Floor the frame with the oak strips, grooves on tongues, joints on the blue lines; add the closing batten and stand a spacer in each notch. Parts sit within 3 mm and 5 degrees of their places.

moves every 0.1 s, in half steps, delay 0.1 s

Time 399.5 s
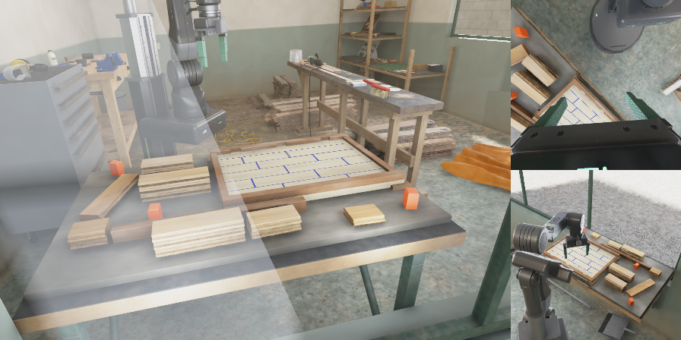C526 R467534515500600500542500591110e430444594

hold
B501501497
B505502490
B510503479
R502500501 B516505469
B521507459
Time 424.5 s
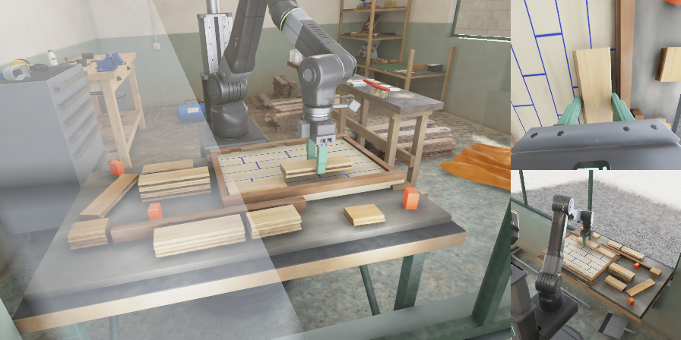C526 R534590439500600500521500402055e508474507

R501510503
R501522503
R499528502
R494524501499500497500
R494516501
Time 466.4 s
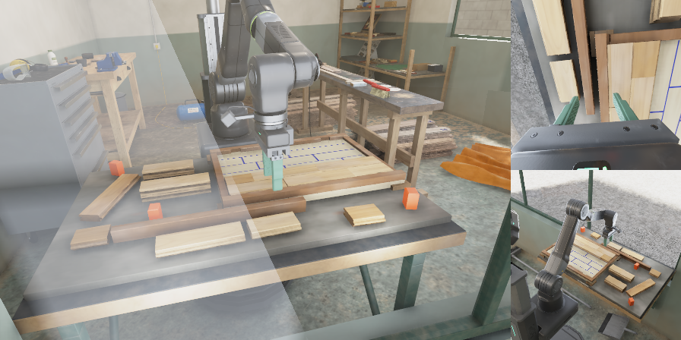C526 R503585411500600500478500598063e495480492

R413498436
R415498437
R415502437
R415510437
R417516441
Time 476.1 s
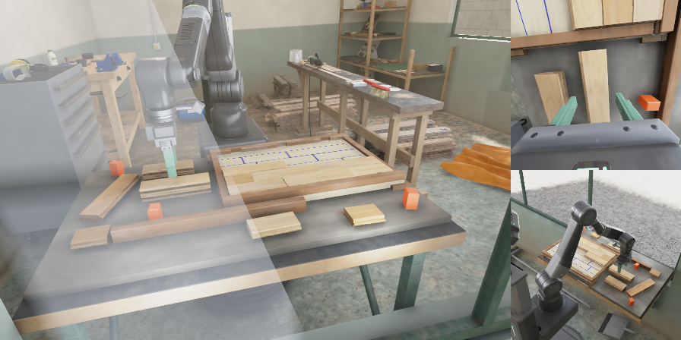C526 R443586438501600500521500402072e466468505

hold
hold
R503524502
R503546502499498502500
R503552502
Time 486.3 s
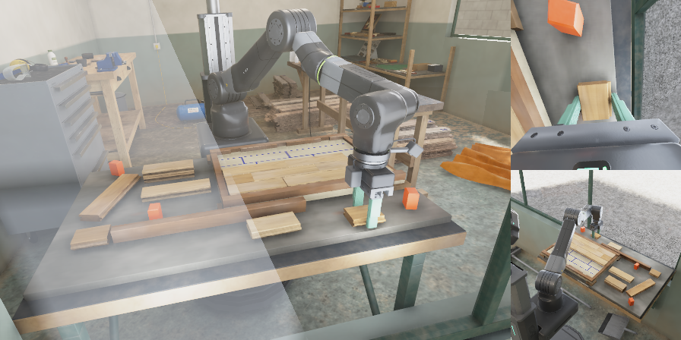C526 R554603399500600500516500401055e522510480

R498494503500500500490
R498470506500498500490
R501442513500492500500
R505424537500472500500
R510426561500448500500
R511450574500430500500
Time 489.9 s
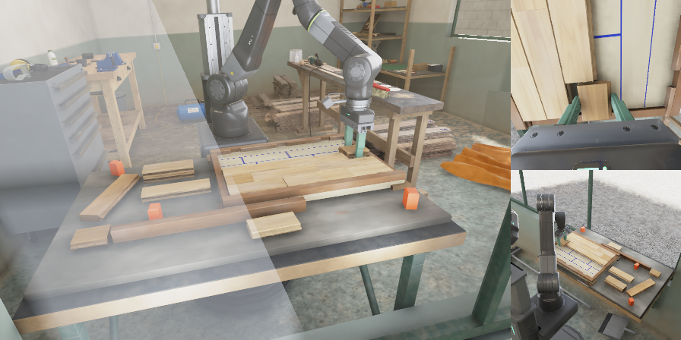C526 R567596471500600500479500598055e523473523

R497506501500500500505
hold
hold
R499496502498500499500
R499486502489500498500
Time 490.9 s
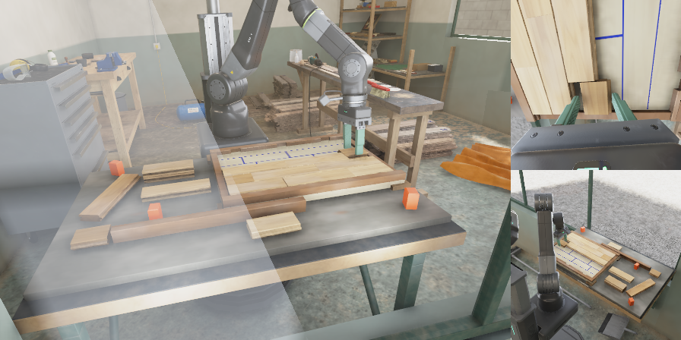C526 R567593471503599487480513597060e521471527

R505502463
R503498478
hold
hold
R498486503
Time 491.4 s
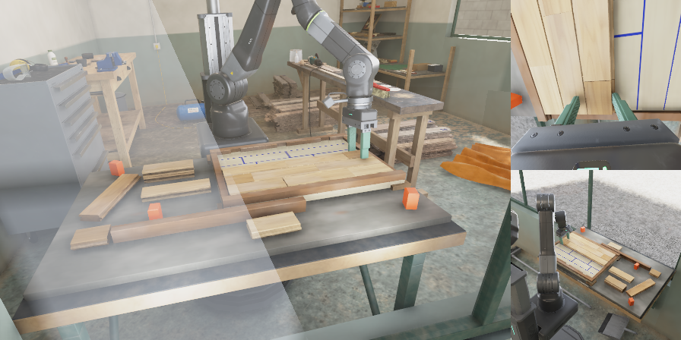C526 R568594464502599487479513597061e523473523

R496476507
R487466498
R476464482
R457470455503500499500
R442482436504498501500
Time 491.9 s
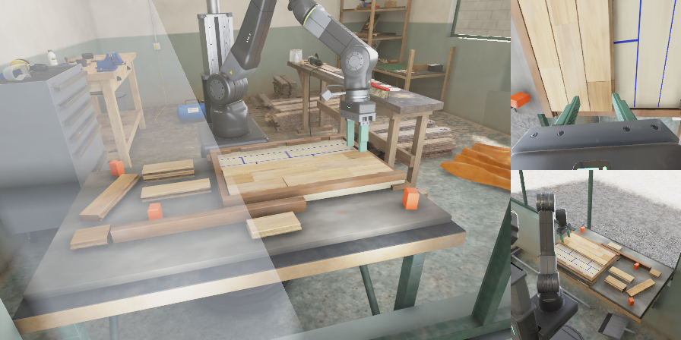C526 R566588463503599486479514597060e519470525

R432490425508498503500
R430496425511500502500
R428498427512500503500
R428498427512498503500
R430498425511498502500
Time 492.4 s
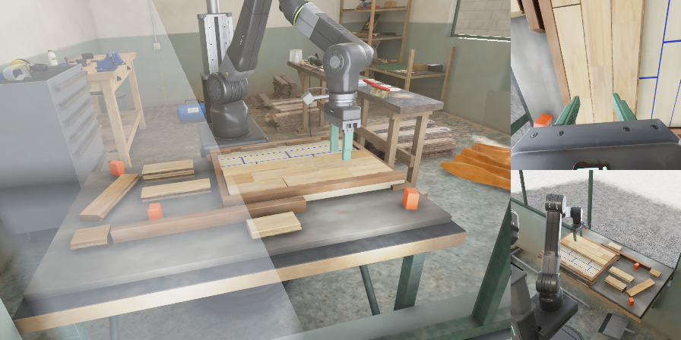C526 R549585444501600495478506597060e512472513

R430498425506500502500
R430498425
R431498423
R431500423500498500500
R432500425
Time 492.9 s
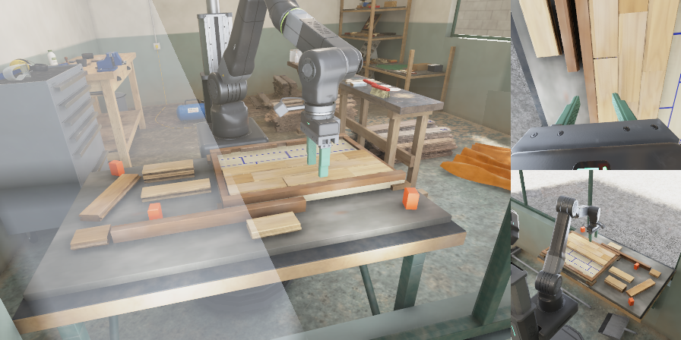C526 R531585423500600500478500598060e506479499

R433500423
R431500423
R431508423
R436516427
R447522442
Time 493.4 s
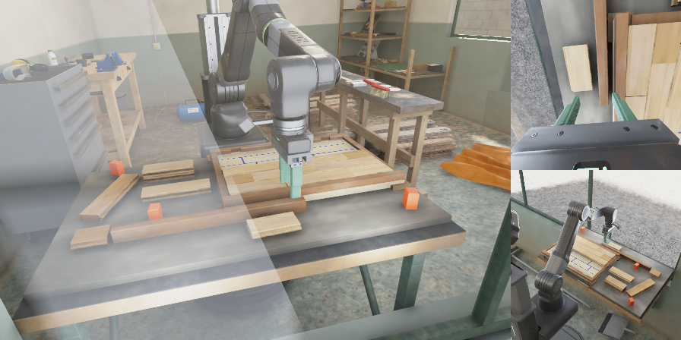C526 R513586403500600501477499597060e499488485

R461522460497498501500
R480514480
hold
hold
hold
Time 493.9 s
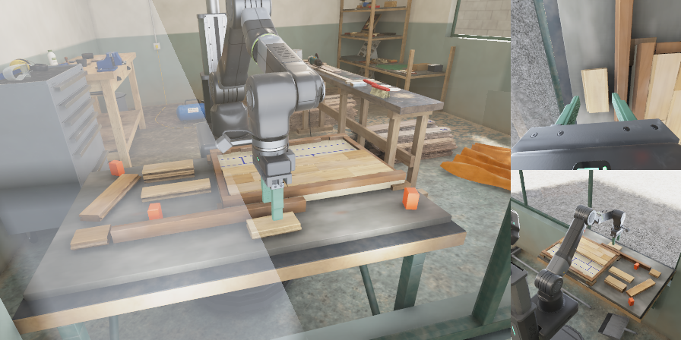C526 R504591393500600500476500597060e496495478

hold
hold
R502498501
hold
hold
R501498503
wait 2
R501506496
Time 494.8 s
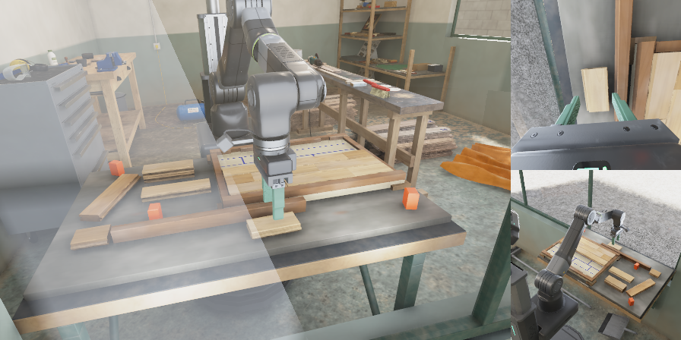C526 R505591393500600500476500597060e496495478

R501516491
R502532494
R500542500
R499542502
R499534502500500500500
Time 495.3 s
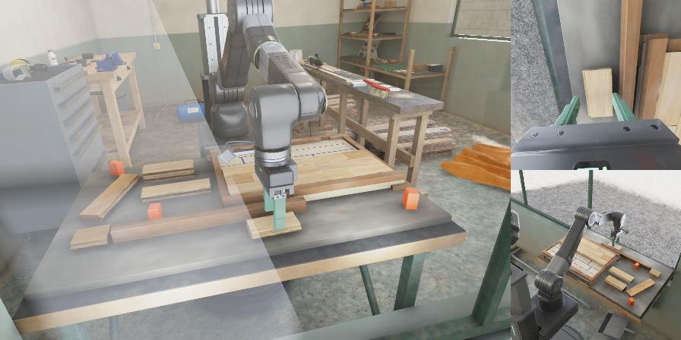C526 R505597392500600500476500597060e497499476

R499524502
R499528502500500500460
R499528502500500500460
R499528502498500499460
R500526500497500498460
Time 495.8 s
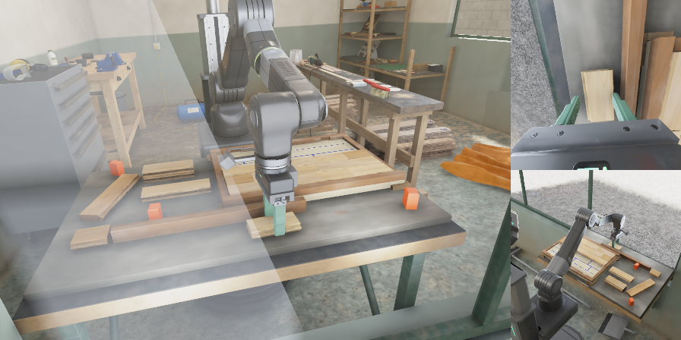C526 R505599392499600502476498597056e497501474

R500528500498500499463
hold
R499528504500500500500
hold
R498524503
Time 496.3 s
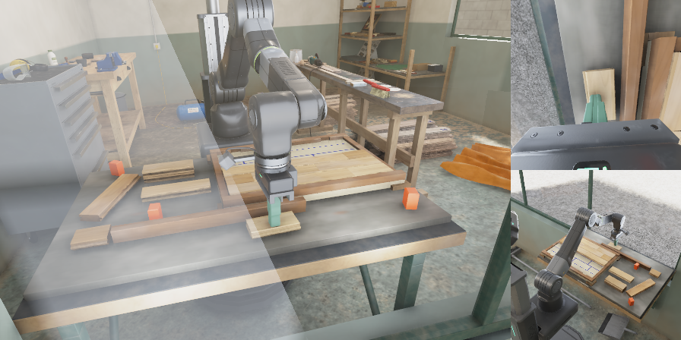C526 R505599391500600500476500597000e497500474

R498498503
R497470508502504501500
R491438532500524500500
R484424561498546499500
R478448577498566499500
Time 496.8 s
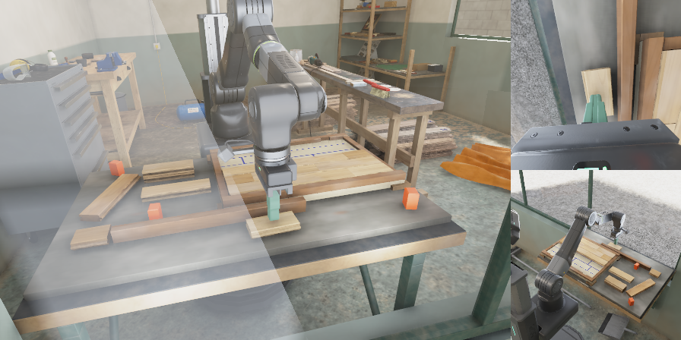C526 R504593394500600501483499599000e496496478

R477480578500578500500
R479498572502584501500
R482498567502586501500
R483498563500584500500
R481498562500584500500
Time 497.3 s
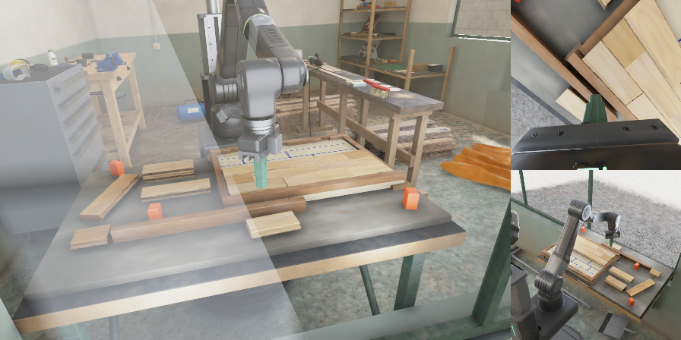C526 R499587413500600500550500586000e492479492

R482498560500584500500
R484500557500584500500
R484500557500584500500
R484498557501586498500
R484498557501586498500
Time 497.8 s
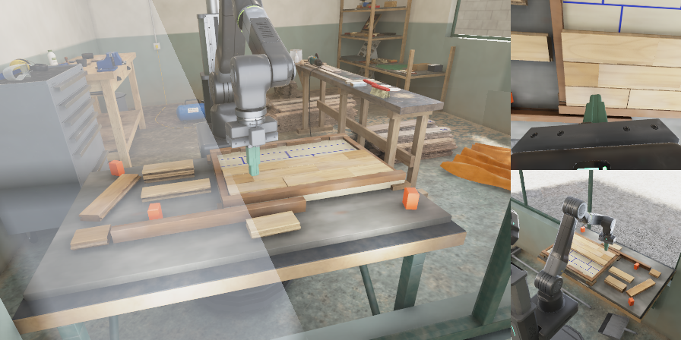C526 R495587428500600499596500527000e489471502

R484498557500584500500
R483500558502584501500
R482498560500584500500
R482500564500584500500
R482498567500584500500
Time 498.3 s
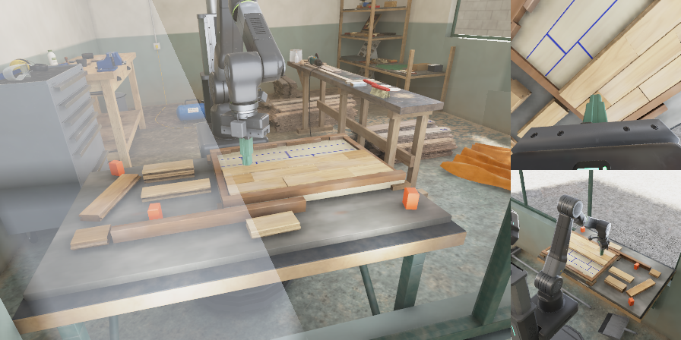C526 R490587443500600500587500451000e486465512

R479502572500584500500
R478506577500582500500
R479512572500568500500
R484516561500550500500
R490510537501528498500
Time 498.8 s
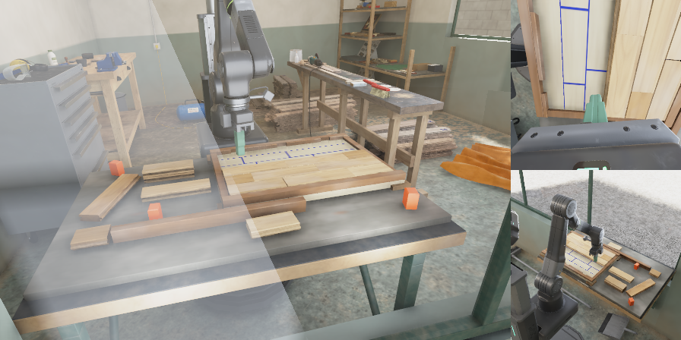C526 R485588462500600500533500406000e483460523

hold
hold
R500500500
hold
hold
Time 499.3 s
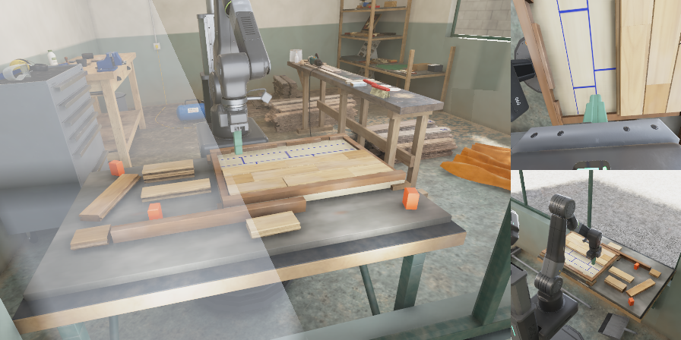C526 R484590467500600500521500402000e482459525

R500500500
hold
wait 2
R503484488
R508470469500500500540
R513470439500500500540
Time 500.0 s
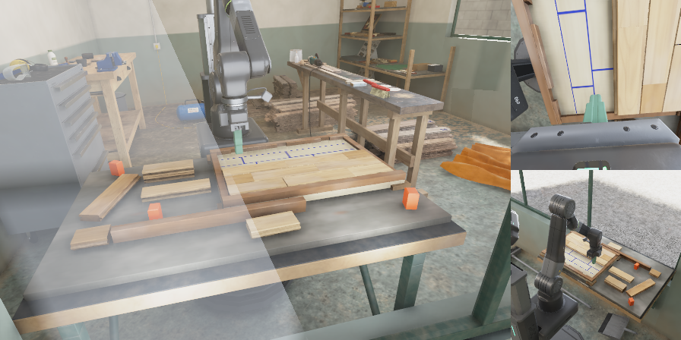C526 R484588464500600500521500402000e482459525

R521482413500500500540
R525494399502500501540
R525498399499498502526
R525500399
R525498399
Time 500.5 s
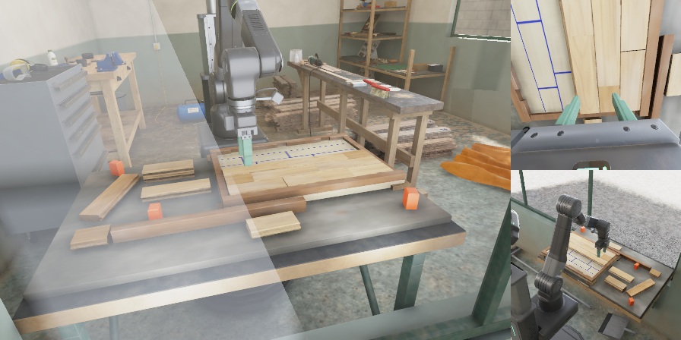C526 R490584441500600500522500402060e486464513

R525498399500498500500
R525500399
R524502401
R524502401498498499500
R524510401
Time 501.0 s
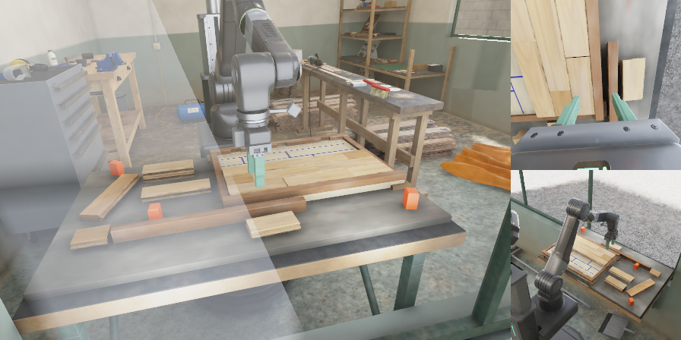C526 R497585413499600501523501403060e490477494

R524520406
R519528424
R512528448
R506516476
hold
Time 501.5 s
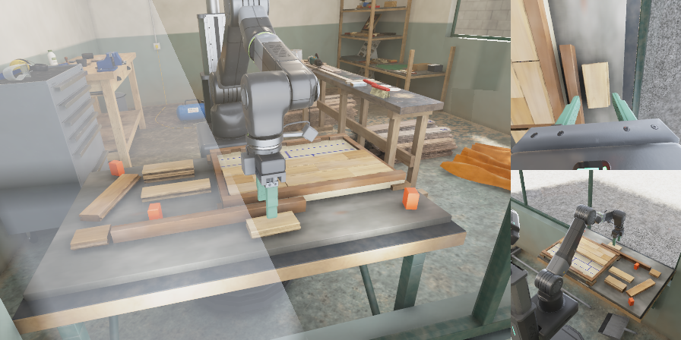C526 R502591393500600501524501403060e494494479

R502498501
hold
R499500502
R501506503500498500500
R501514503
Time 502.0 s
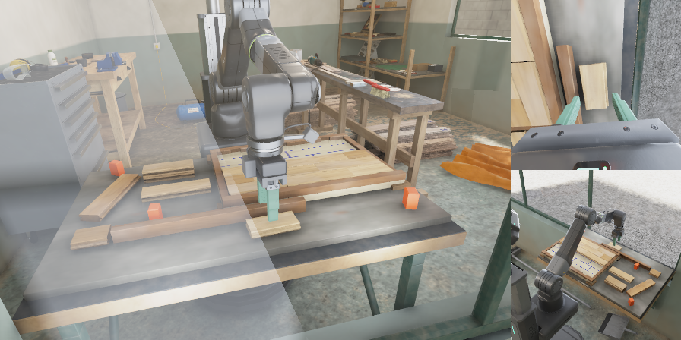C526 R502591393500600500524500403060e495495478

R501530503500498500500
R501540503
R501542503
R499534502
R499522502
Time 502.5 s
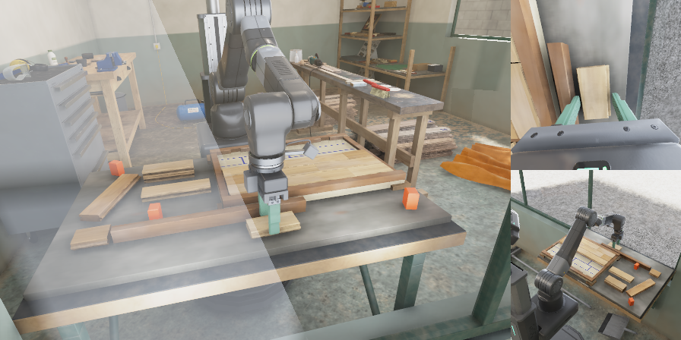C526 R502600393500600500525500403060e496498476

R499512502500500500460
R499504502500500500460
R500500500498500499460
hold
R499496502500500500460
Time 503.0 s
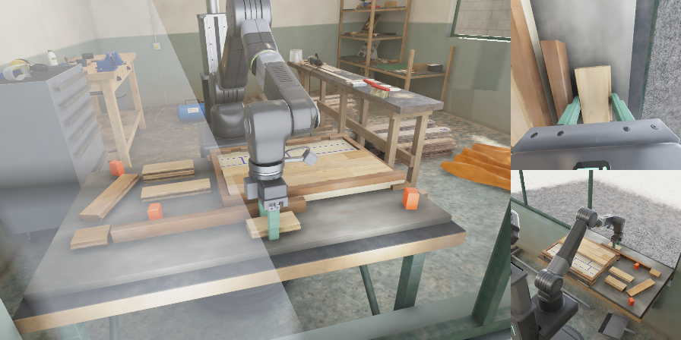C526 R502603393500600500525500403055e496500474

R501498503500500500490
R501494503500500500490
R499468502500500500490
R498440506500496500500
R492426531500478500500
R488428559500456500500
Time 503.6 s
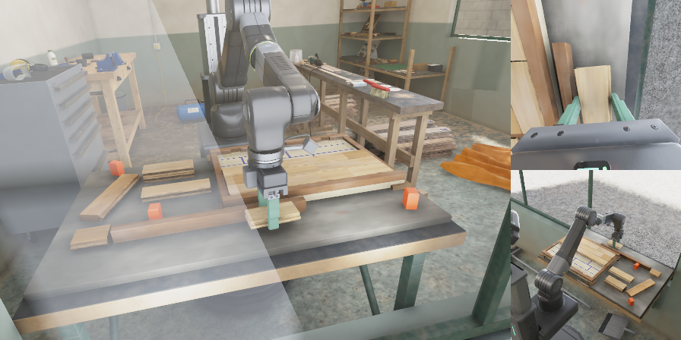C526 R502595394500600500528500404055e495497476

R482452574500436500500
R484480576500424500500
R484496571502418501500
R485498567502418501500
R484498564500418500500
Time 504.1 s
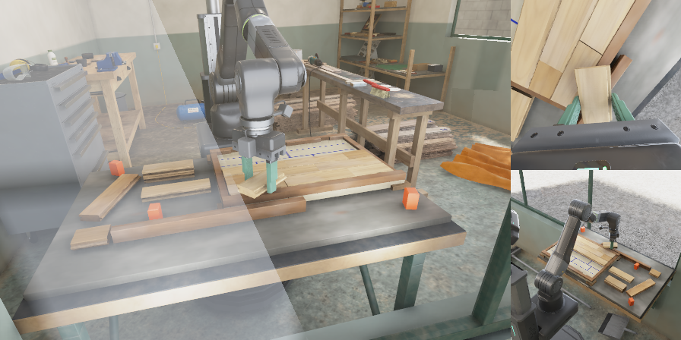C526 R498587412500600500580500440055e492481490

R485498559500418500500
R486498558500416500500
R487498556502416501500
R487498556502418501500
R487498556500418500500
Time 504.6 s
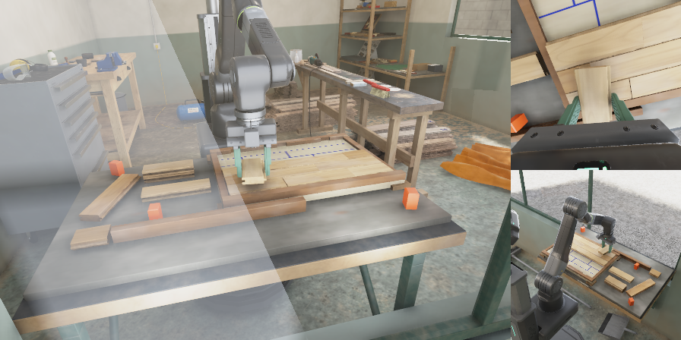C526 R494587428500600500599500512055e489472500

R486498558500418500500
R486498558500418500500
R486498558500416500500
R488498559500416500500
R486500562500418500500
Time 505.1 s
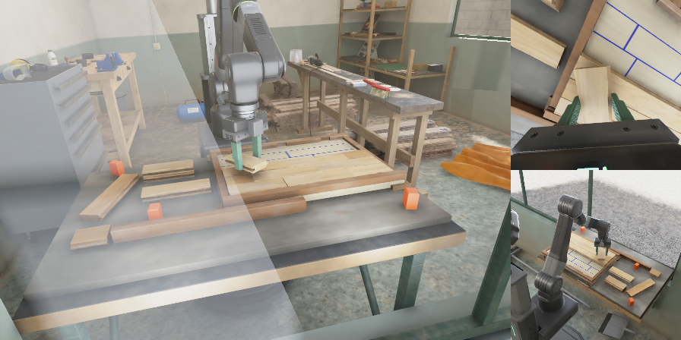C526 R491587443500600500564500577055e487466510

R486500565502418501500
R484500571500418500500
R483504577500420500500
R483512573500434500500
R485516559500450500500
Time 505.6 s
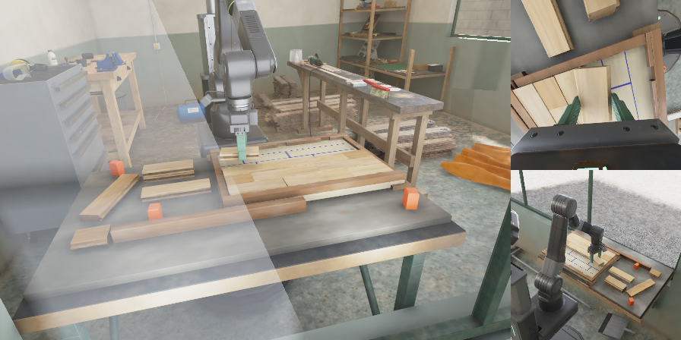C526 R487588461500600500496500600055e484460521

R491510535500472500500
hold
hold
hold
R500514500
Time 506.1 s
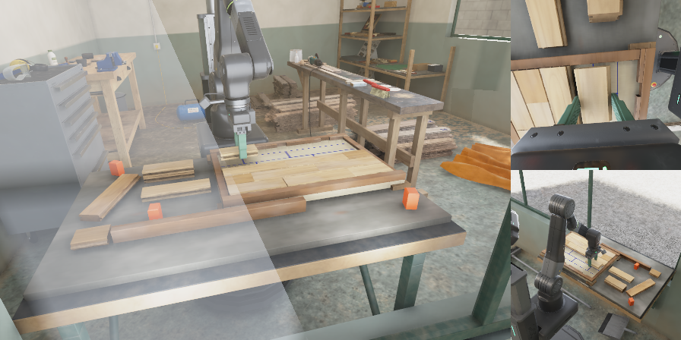C526 R486590467500600500478500598055e483459525

R500528500
R498532499
R496526499
R496518502
R499512502500500500510
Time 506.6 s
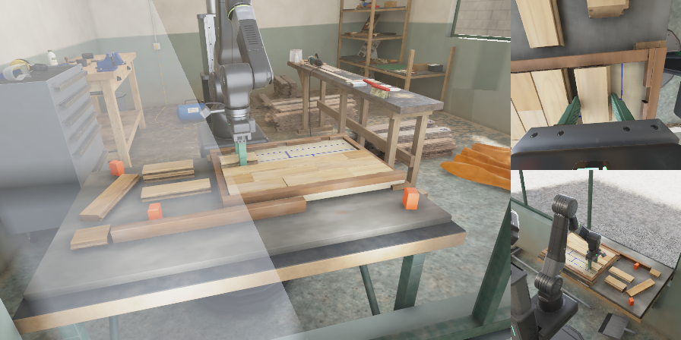C526 R485597467500600500479500598055e485461519

R499506502499500502505
hold
R499498502500500500500
hold
hold
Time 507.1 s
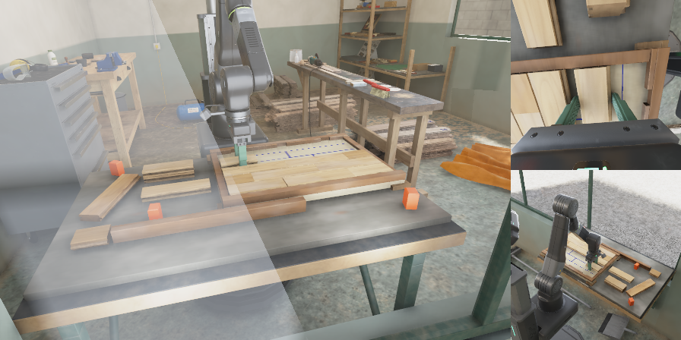C526 R485598467500600500479500598060e485462518

R500498500498500499500
R502486501489500498500
R501474503481500497500
R500474500481500497500
R500484493486500496500
R505496474
